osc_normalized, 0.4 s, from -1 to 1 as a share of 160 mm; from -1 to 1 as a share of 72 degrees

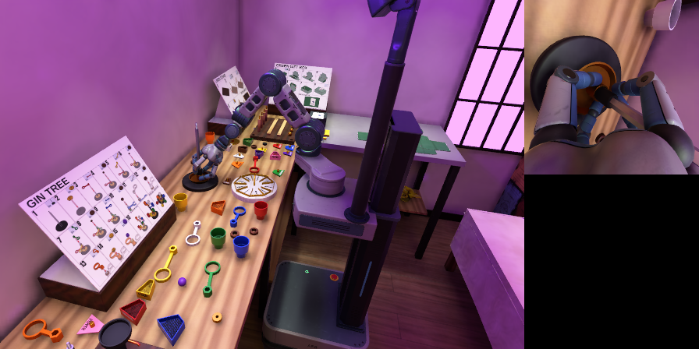R 653 -43 57, 58 35 -74, 81 -35 47, 29, tips 0 -34 156, 13 0 149, 0 14 149, -33 0 156. Base. Camera 90 1104 802, 18 -84 -51, -97 -24 4

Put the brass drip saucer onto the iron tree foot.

[0.000, 0.000, 0.000, 0.000, 0.000, 0.000, 0.19, 0.000, -0.040, 0.011, 0.158, 0.000, 0.049, 0.000, 0.151, 0.049, -0.054, 0.000, 0.008, 0.000, 0.000, 0.000]
